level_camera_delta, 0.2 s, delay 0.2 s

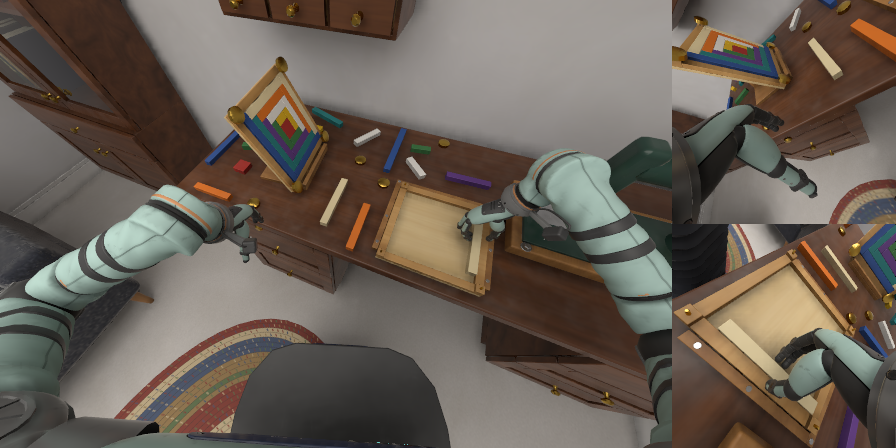R 324 475 242, 32 93 -15, -86 36 37, 26, tips 13 20 104, 20 58 105, 6 59 105. L -189 422 219, -1 99 -12, -5 -12 -99, 81, tips 13 10 103, 18 -89 104, 3 -90 105. Base. Head 3 46. Camera 508, -2 86 51, 100 3 0

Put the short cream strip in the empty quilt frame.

R454459514501503501505t500497500i500503500m500503500 L500500500 B500500500
